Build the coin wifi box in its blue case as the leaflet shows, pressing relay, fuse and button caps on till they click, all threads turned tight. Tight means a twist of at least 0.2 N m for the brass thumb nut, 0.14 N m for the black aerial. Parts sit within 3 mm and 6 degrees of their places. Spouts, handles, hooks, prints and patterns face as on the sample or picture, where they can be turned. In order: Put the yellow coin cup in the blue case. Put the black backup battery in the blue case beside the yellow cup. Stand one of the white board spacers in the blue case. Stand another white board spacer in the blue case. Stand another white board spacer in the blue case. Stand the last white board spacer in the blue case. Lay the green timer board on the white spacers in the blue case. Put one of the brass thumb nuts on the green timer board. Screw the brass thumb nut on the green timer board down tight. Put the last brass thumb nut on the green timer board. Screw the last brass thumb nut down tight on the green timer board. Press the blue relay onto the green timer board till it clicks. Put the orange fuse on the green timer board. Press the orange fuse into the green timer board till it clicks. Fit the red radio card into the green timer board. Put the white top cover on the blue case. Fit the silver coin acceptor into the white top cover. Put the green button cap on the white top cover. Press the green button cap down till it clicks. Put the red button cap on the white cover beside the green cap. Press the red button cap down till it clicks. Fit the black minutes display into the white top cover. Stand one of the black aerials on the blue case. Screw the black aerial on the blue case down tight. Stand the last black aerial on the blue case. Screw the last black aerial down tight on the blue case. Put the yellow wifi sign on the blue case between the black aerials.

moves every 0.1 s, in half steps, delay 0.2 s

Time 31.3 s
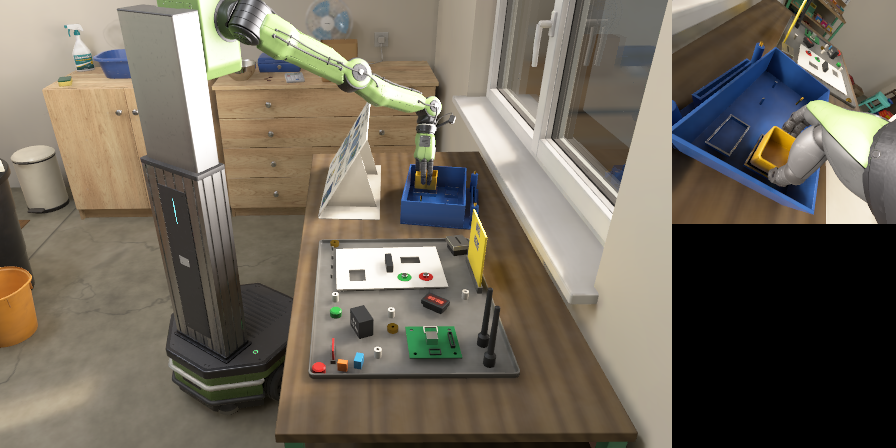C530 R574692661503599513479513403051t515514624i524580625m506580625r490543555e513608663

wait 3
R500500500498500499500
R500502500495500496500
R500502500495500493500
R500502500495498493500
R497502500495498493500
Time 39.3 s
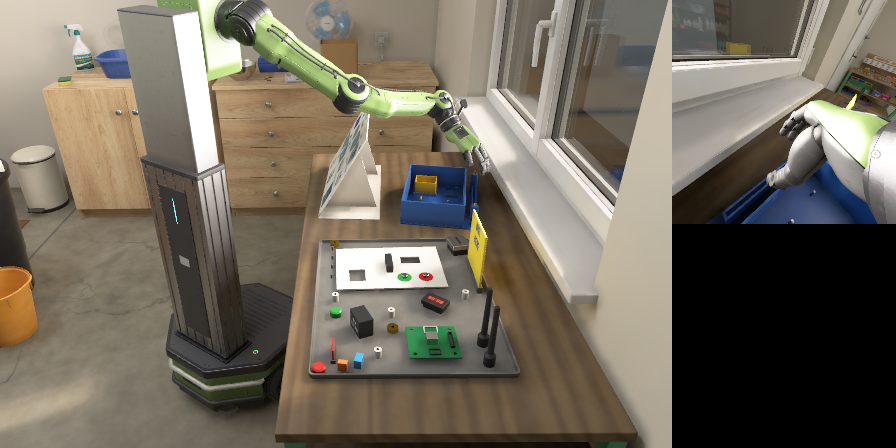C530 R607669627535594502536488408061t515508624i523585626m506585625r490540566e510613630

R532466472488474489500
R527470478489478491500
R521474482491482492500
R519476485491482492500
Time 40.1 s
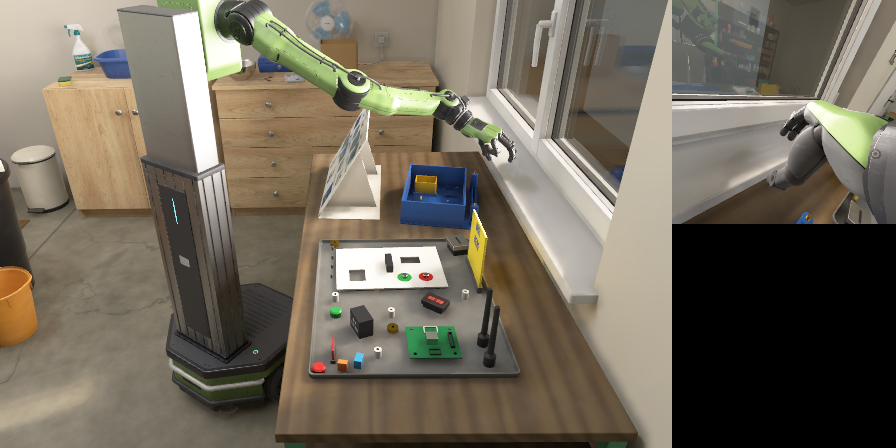C530 R619657617546589500560469426061t515508624i523585626m506585625r490540566e511607619

R500498500500500500500
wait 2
Rt499498500i499503500m499495499
Rt500492501i497510501m499479490
Rt500485500i494517500m499465472
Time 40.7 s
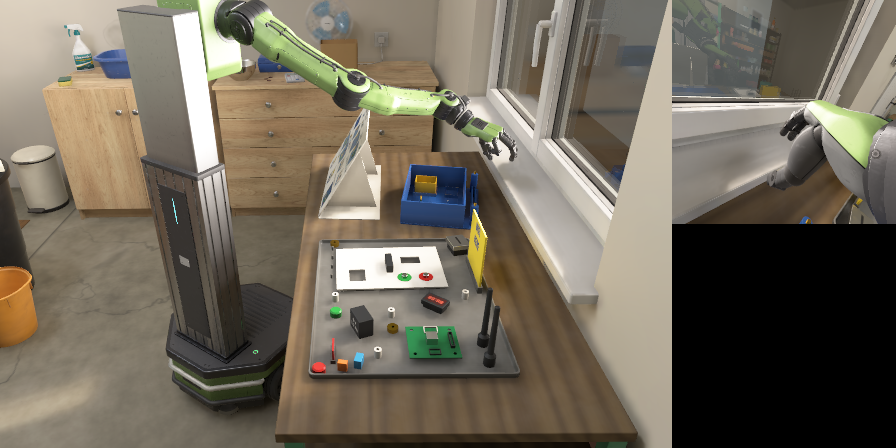C530 R619657617547588500560469427062t515508624i523585626m506585625r490540566e511606618

Rt500483499i493516498m500467457
Rt500488498m502480466
Rt500494498m501493482
Rm500498493
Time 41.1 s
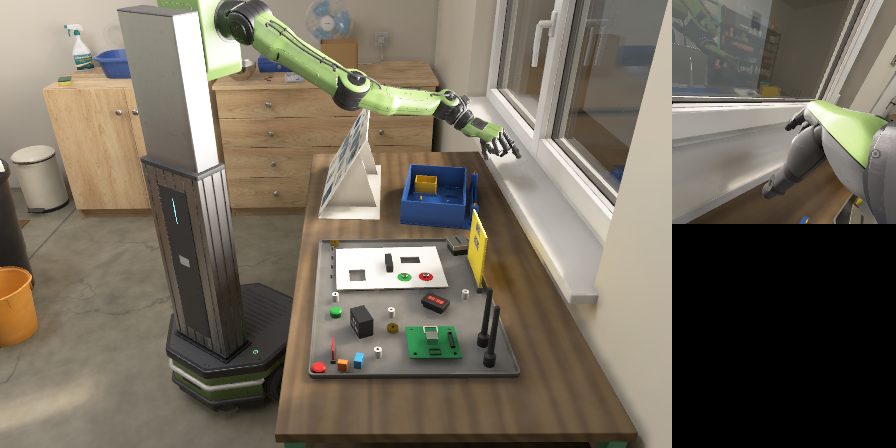C530 R619657617547588500560469427068t515492624i517604625m506547589r490540566e511606618

Ri500501500m500500494
Rt500499500
hold
B500500501
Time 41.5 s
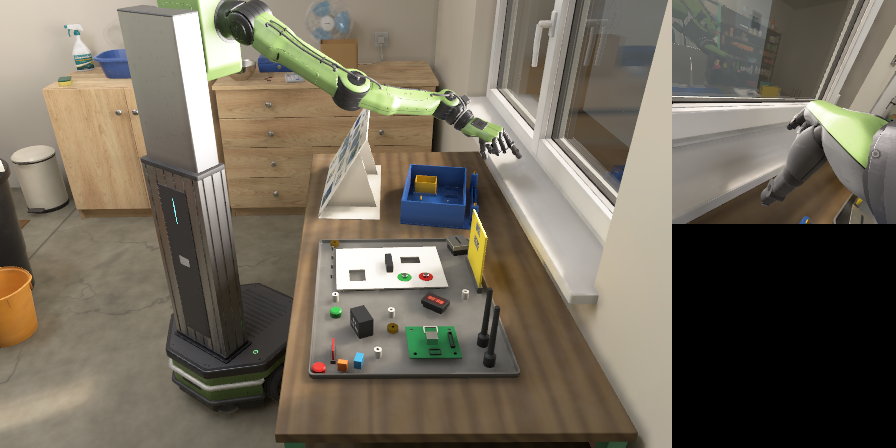C530 R619657617547588500560469427071t515488623i515605624m506544576r490540566e511606618

B500500508
B500500520
R499498504 B500500536
B500500549
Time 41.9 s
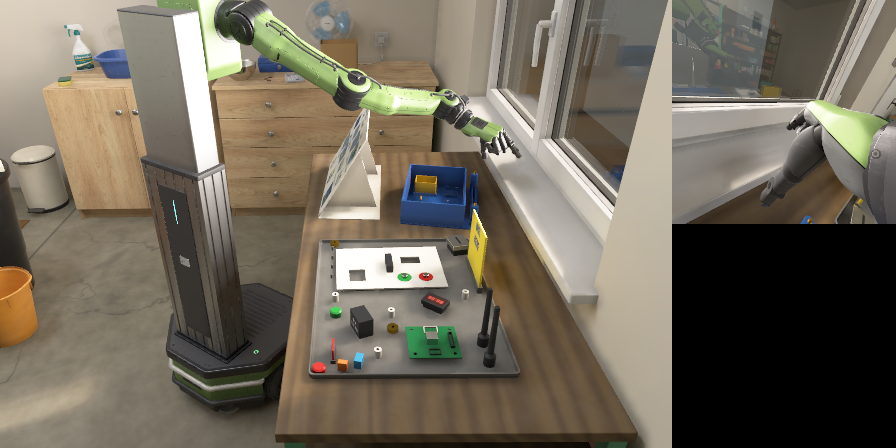C530 R620657620547588501561469427071t515488623i516604624m506544574r490540566e511606619

R500500506 B500500560
R498500504 B500500568
B500500573
R498498501 B500500577
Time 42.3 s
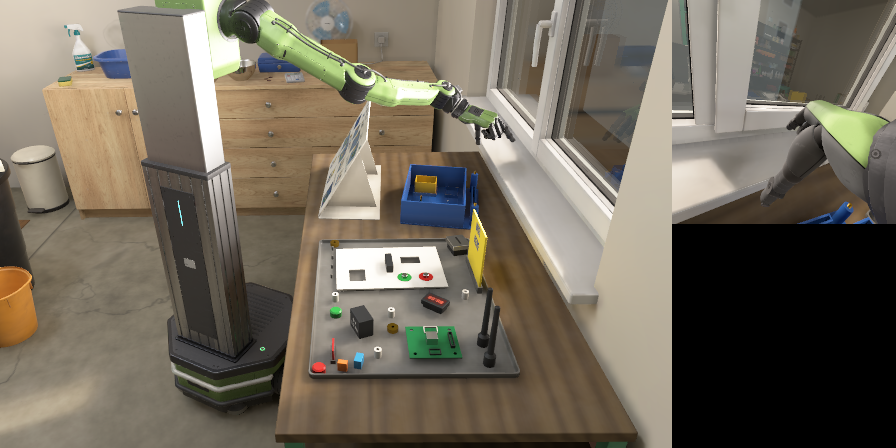C530 R623657654546589508571469437071t515488623i516604624m506544574r490540566e515607635

R498498501500498500500 B500500578
B500500575
R500498500 B500500570
B500500563
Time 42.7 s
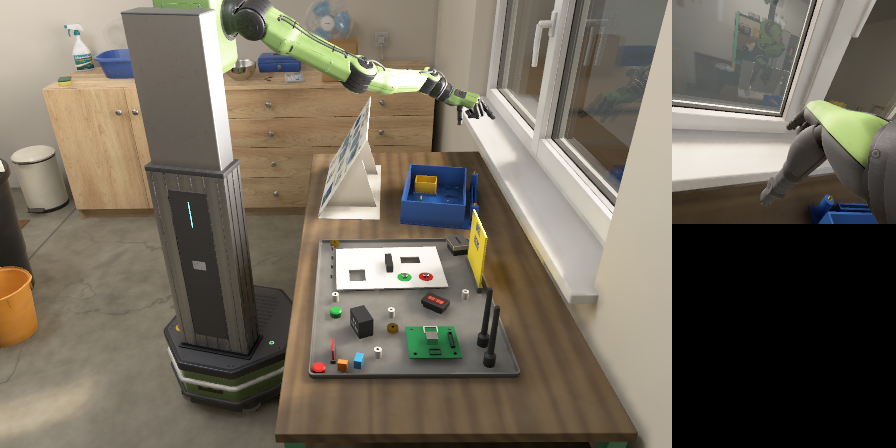C530 R618657704543589518584469455071t515488623i516604624m506544574r490540566e517607661

B500500552
R499500498 B500500540
R501500496500500500500 B500500526
B500500513
